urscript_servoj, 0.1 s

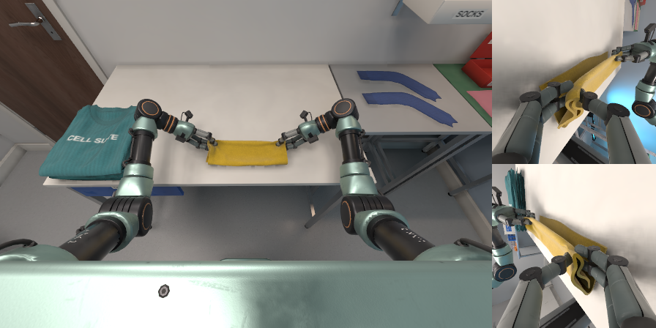R joints 31 10 71 62 -102 85, 563 -131 843, -5 79 -62, 22 -60 -77, 0, tips 0 -7 144, 12 9 145, -12 10 145. L joints 30 9 72 61 -102 86, 563 125 845, -3 -79 -62, -22 -60 77, 1, tips 0 9 144, 12 -9 145, -12 -10 145. Torso joints 662. Base. Head 0 58. Camera 123 0 1409, 53 0 -85, 0 -100 0
servoj([0.5348, 0.1711, 1.2361, 1.0771, -1.7843, 1.4755]) # right
rq_move(255) # right
set_thumb([0.000, -0.007, 0.144]) # right
set_index([0.012, 0.009, 0.145]) # right
set_middle([-0.012, 0.010, 0.145]) # right
servoj([0.5211, 0.1612, 1.2653, 1.0708, -1.7732, 1.4930]) # left
rq_move(253) # left
set_thumb([0.000, 0.009, 0.144]) # left
set_index([0.012, -0.009, 0.145]) # left
set_middle([-0.012, -0.010, 0.145]) # left
set_torso([0.662])
set_base([0.000, 0.000, 0.0000])
set_head([-0.0007, 1.0113])

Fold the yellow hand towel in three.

servoj([0.5495, 0.1656, 1.2079, 1.0548, -1.7845, 1.5367]) # right
set_thumb([0.000, 0.001, 0.139]) # right
set_index([0.012, 0.003, 0.142]) # right
set_middle([-0.012, 0.002, 0.142]) # right
servoj([0.5354, 0.1563, 1.2380, 1.0488, -1.7740, 1.5545]) # left
rq_move(255) # left
set_thumb([0.000, 0.000, 0.140]) # left
set_index([0.012, -0.002, 0.142]) # left
set_middle([-0.012, -0.003, 0.142]) # left
set_base([0.000, 0.000, -0.0001])
